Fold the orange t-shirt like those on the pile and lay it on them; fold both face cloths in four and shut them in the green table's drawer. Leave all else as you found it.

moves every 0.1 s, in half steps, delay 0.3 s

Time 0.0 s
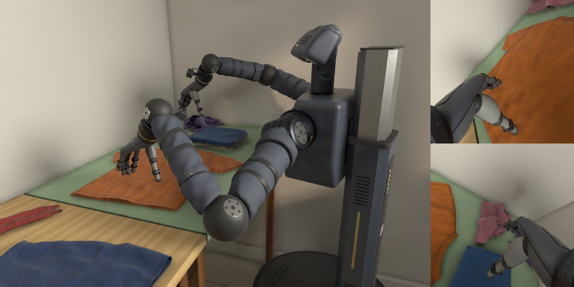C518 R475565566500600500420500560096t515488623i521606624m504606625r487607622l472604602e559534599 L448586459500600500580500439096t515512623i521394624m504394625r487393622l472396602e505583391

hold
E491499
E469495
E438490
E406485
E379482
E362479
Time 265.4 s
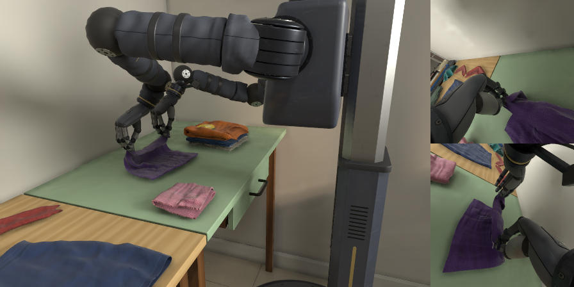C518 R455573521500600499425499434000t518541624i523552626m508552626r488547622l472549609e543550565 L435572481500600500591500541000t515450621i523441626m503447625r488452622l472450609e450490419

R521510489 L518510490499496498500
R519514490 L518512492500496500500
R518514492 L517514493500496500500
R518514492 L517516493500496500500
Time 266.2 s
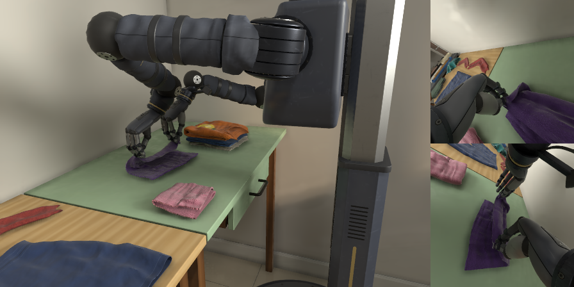C518 R465578517500600499425499434000t518541624i523552626m508552626r488547622l472549609e551553566 L443577477500600500589500546000t515450621i523441626m503447625r488452622l472450609e450492419

R518516492 L515516494500498500500
R516518491 L515516494500496500500
R514520492 L513518495
R513520495 L513518495e502506510
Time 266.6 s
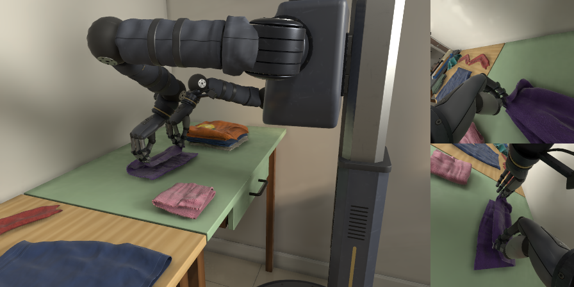C518 R469582515500600499425499434000t518541624i523552626m508552626r488547622l472549609e555554566 L446580475500600500588500548000t515450621i523441626m503447625r488452622l472450609e449495420

R513518495 L513518495500498500500
R515518494 L513518495500496500500
R515518494 L513518495
R513518495 L511516495e497524499
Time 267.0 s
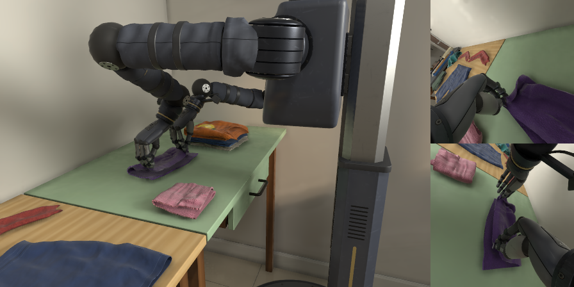C518 R472586513500600499425499434000t518541624i523552626m508552626r488547622l472549609e558555565 L449584474500600500587500550000t515450621i523441626m503447625r488452622l472450609e450497421

R507510497 L507510495500498500500e498518496
R504504498 Le499508498
hold
hold
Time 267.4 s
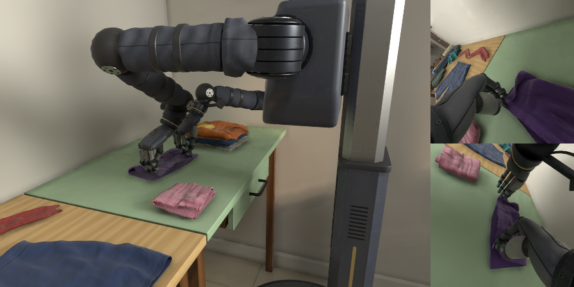C518 R475590512500600499425499434000t518541624i523552626m508552626r488547622l472549609e561557565 L452588473500600500586500551000t515450621i523441626m503447625r488452622l472450609e450501421

hold
hold
L500498500
hold
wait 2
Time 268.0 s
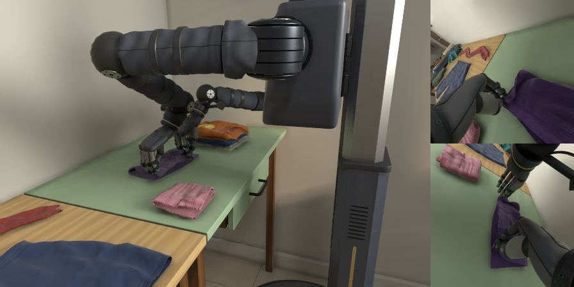C518 R476590512500600499425499434000t518541624i523552626m508552626r488547622l472549609e562557565 L452588473500600500585500552000t515450621i523441626m503447625r488452622l472450609e450501421

R500502500 L500500500499500503500t505475484i497524489m501508495r500498500l500498501e501508502
R500506500e498502501 L500502500497500503500t502493495i498512494m501499498r499491500l498493501e501516502
R502508499e503500497 L502502499495500504500t501515502i499497498m501489500r500485500l499484501e501520502
R502508499 L502502499496500506500t501524504i499492499m501485501r500482501l501483500e502518504
R502510499 L500504500496500506500t501527505i498491499m501486501r501488500l501489499
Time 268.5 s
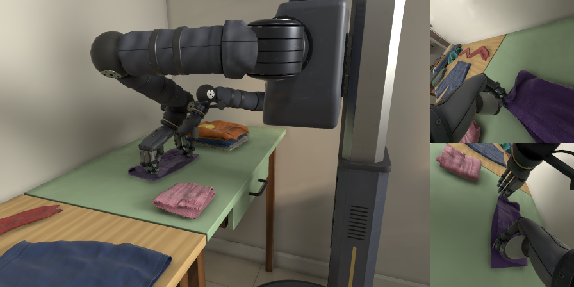C518 R476590512500600499425499434000t518541624i523552626m508552626r488547622l472549609e562557565 L452588473499600500585501552000t515450621i522441627m503447625r488452622l472449609e450502421

R502512499 L498502501496500506500i499493500m500493501r500494500l501494499
L496502502495500509500t500505500i500498500m500498500
L492504501493500514500t500499500m500501500
L488504503492500517500
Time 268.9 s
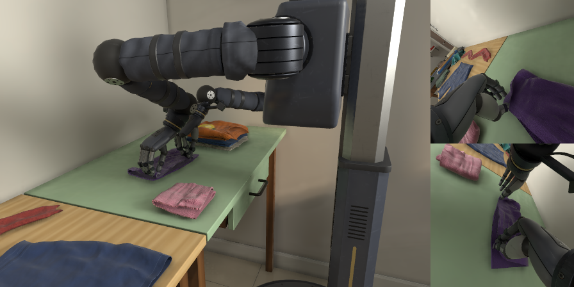C518 R476591512499600499425499434000t518541624i523552626m508552626r488547622l472549609e562557565 L452589473495600497585506552021t515470624i521434625m504434625r488434622l472432610e450505422

L486502502491500515500t500495500r500504500l500504500
L482500493493500509500t500489498i500503499m500502499
L477500482t501485496i500506498m500503499
L475500476t501490497i500505499r500502500l500502500
